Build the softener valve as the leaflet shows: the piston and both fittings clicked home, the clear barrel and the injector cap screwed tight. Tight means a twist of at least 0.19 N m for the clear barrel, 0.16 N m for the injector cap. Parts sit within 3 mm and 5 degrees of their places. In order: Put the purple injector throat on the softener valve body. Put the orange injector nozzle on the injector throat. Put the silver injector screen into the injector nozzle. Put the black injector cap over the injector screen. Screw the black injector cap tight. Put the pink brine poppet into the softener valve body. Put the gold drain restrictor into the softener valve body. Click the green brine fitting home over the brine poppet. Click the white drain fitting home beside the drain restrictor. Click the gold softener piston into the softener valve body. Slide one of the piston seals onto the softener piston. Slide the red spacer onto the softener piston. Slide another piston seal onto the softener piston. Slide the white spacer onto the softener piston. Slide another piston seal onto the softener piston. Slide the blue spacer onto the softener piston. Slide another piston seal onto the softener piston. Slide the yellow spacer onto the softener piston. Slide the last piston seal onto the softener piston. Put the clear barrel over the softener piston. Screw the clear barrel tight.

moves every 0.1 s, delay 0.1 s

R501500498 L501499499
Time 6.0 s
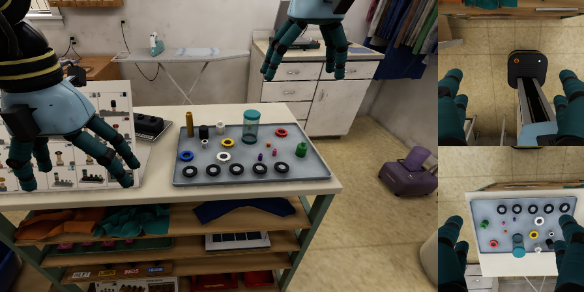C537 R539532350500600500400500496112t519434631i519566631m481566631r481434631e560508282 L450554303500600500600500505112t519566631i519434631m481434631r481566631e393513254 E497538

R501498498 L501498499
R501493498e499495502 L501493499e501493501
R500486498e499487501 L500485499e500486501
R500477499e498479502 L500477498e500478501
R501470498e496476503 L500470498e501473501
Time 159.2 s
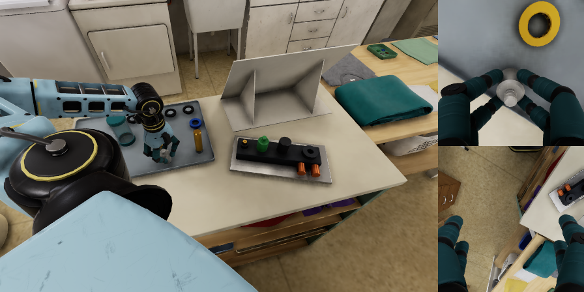C552 R618526281500600500431500572112t519434631i519566631m481566631r481434631e582503221 L455638348500600500561500580013t519514632i519484631m481485632r481514631e401550306 E546552

Lt500494498i500506498m500509497r500493497
Lt500483492i500521489m500525487r500478488
Lt500473485i500534477m500538475r500465476
L500497499t500473483i500537473m500540471r500463472
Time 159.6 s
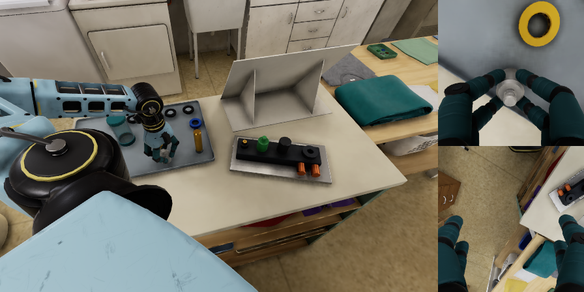C552 R618526281500600500431500572112t519434631i519566631m481566631r481434631e582503221 L455638348500600500561500580007t519510630i519488630m481488630r481510630e401550306 E546552

L501486498t499477486i500535476m500536474
L506473496
L521462489500499500500
L540459481500498500500
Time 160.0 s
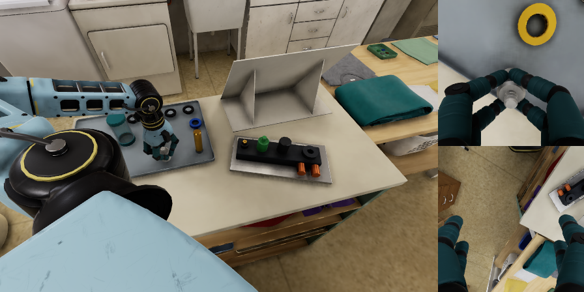C552 R618526281500600500431500572112t519434631i519566631m481566631r481434631e582503221 L456633348500600500560500580000t521505627i519490628m481492629r481510630e400549304 E546552

L558466476500496500500
L570476476500495500500
L577484483499495500500
L580487493499495500500
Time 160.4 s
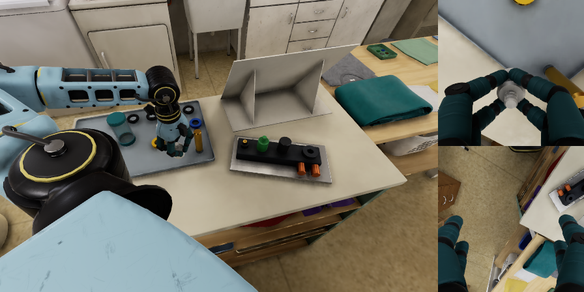C552 R618526281500600500431500572112t519434631i519566631m481566631r481434631e582503222 L475623342500600501557500582000t521505627i519490628m481492629r481510630e408550317 E546552

L580488506500495499500
L579487516500495499500
Re500501502 L575487526500495499500e570500543
L569488530500495499500
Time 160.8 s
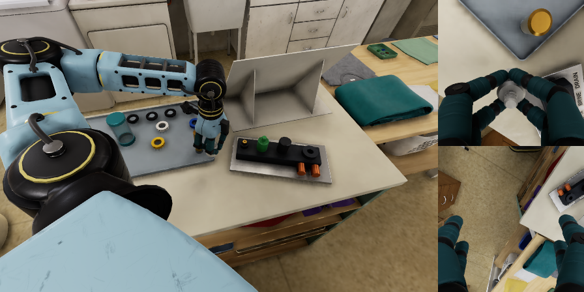C552 R618526281500600500431500572112t519434631i519566631m481566631r481434631e581503221 L500619344499600500552501585000t521504627i519490628m481492629r481510630e429552335 E546552

L555490529501496499500
L540492523501497499500
L523495514
L510497507
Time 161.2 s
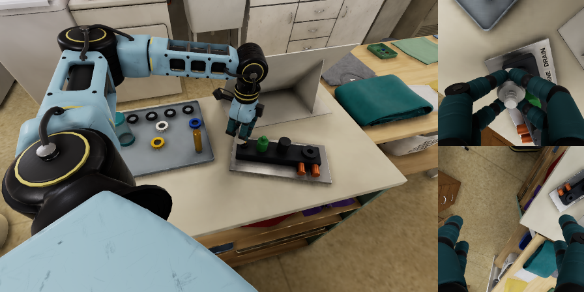C552 R618526281500600500431500572112t519434631i519566631m481566631r481434631e581503221 L518616353499600499548501588000t521504627i519490628m481492629r481510630e444551341 E546552

hold
hold
hold
hold
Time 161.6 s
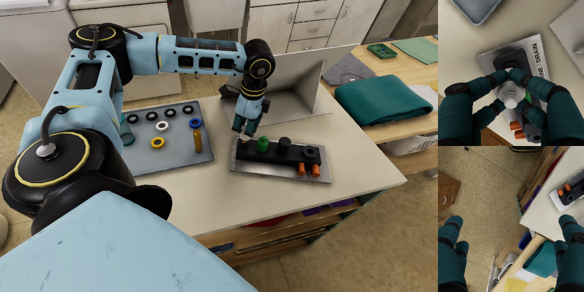C552 R618526281500600500431500572112t519434631i519566631m481566631r481434631e581503221 L520616354500600500548500588000t521504627i519490628m481492629r481510630e445551341 E546552

hold
L500508499500500498500
L499516500499500497500
L499520500498500498500
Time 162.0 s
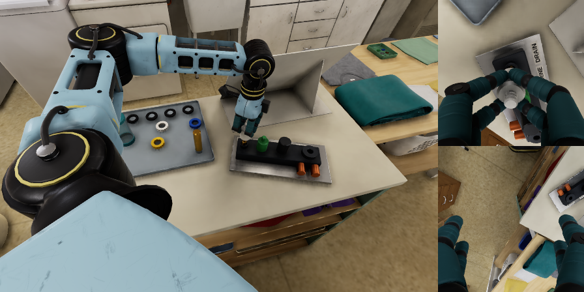C552 R618526281500600500431500572112t519434631i519566631m481566631r481434631e581503221 L520617354501600499548500588000t521504627i519490628m481492629r481510630e444552341 E546552

L499518500
L500515499
L500514498
L500513498
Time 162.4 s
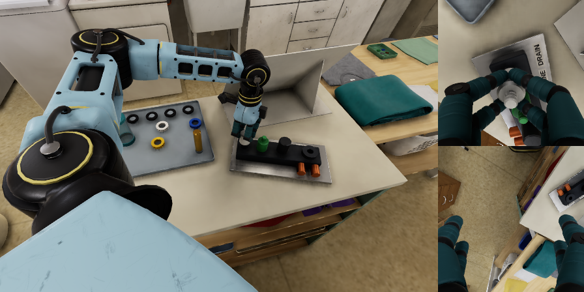C552 R618526281500600500431500572112t519434631i519566631m481566631r481434631e581503221 L520624355502600498548501588000t521504627i519490628m481492629r481510630e445554341 E546552

L500512498
L499509499
hold
L500501499
